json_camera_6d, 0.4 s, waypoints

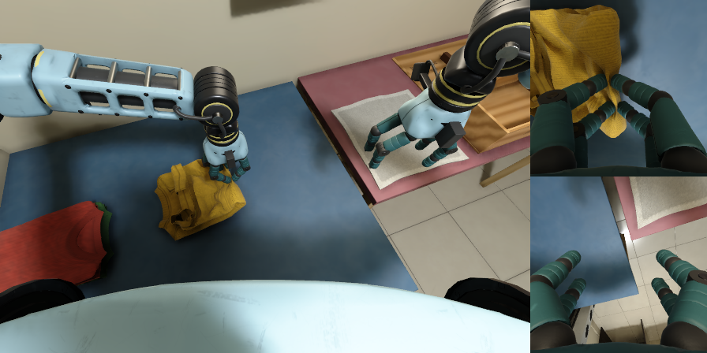R 244 -42 429, 0 47 88, 100 -3 2, 81, tips 19 -48 131, 19 48 131, -19 48 131, -19 -48 131. L -82 -13 549, -3 48 88, 94 -28 19, 0, tips 19 -2 129, 19 -18 129, -19 -11 131, -19 5 132. Base. Head 0 62. Camera 1309, 0 -47 -88
{"right": {"position": [0.244, -0.042, 0.429], "rotation": [-0.038, -0.881, 0.471, 0.999, -0.032, 0.021], "gripper": 0.081, "thumb": [0.019, -0.048, 0.131], "index": [0.019, 0.048, 0.131], "middle": [-0.019, 0.048, 0.131], "ring": [-0.019, -0.048, 0.131]}, "left": {"position": [-0.082, -0.013, 0.549], "rotation": [-0.340, -0.830, 0.442, 0.940, -0.283, 0.191], "gripper": 0.000, "thumb": [0.019, -0.002, 0.129], "index": [0.019, -0.018, 0.129], "middle": [-0.019, -0.011, 0.131], "ring": [-0.019, 0.005, 0.132]}, "base": [0.000, 0.000, 0.000], "head": [-0.002, 1.077]}

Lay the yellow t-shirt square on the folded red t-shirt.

{"right": {"position": [0.244, -0.042, 0.429], "rotation": [-0.038, -0.881, 0.471, 0.999, -0.032, 0.020], "gripper": 0.081, "thumb": [0.019, -0.049, 0.131], "index": [0.019, 0.049, 0.131], "middle": [-0.019, 0.049, 0.131], "ring": [-0.019, -0.049, 0.131]}, "left": {"position": [-0.107, -0.024, 0.512], "rotation": [-0.339, -0.831, 0.441, 0.941, -0.294, 0.169], "gripper": 0.000, "thumb": [0.019, -0.029, 0.108], "index": [0.019, 0.024, 0.100], "middle": [-0.019, 0.034, 0.093], "ring": [-0.019, -0.038, 0.091]}, "base": [0.000, 0.000, 0.000], "head": [-0.002, 1.077]}
